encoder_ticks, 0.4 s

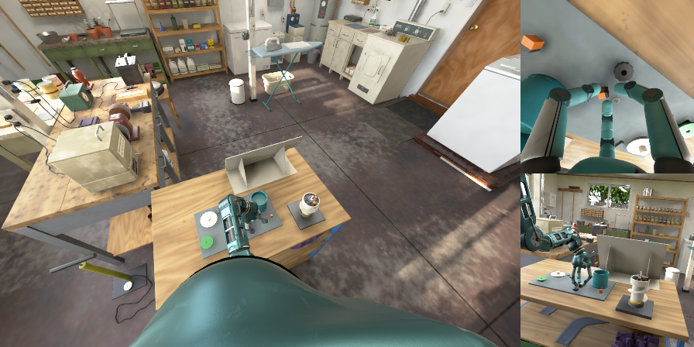R joints -2 12 83 -39 -87 -101, 462 -59 885, 0 0 -100, -20 98 0, 25, tips 0 -21 152, 18 10 152, -18 10 152. Torso joints 824. Base. Camera 103 -20 1713, 60 -16 -78, -26 -97 0
2030,2183,2988,1602,1057,903,25,0,-21,152,18,10,152,-18,10,152,824,0,0,2048

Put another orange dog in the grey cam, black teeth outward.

2030,2182,2983,1601,1062,907,24,0,-19,152,17,9,152,-16,9,152,824,0,0,2048
